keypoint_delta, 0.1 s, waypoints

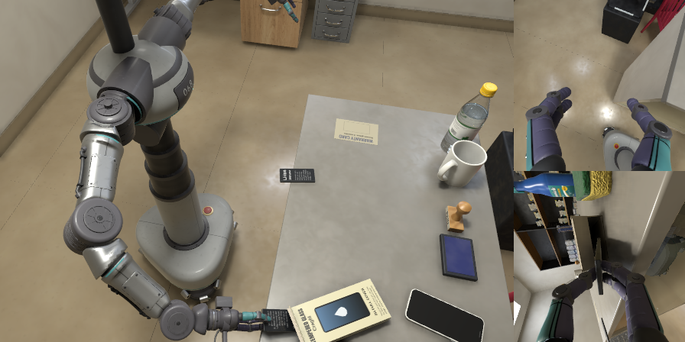R 20 760 215, 95 30 7, -30 95 -3, 0, tips 0 -5 95, 8 6 96, -8 5 96. L 115 641 1100, 58 81 8, 13 0 -99, 60, tips 0 36 96, 8 -35 97, -8 -35 97. Camera 1654, 0 80 60, 100 0 0

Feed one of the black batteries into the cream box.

R499499520500501499500501499t500517490i500486493m500486492 L501500500499500495498500504t500499500i500501500m500501500
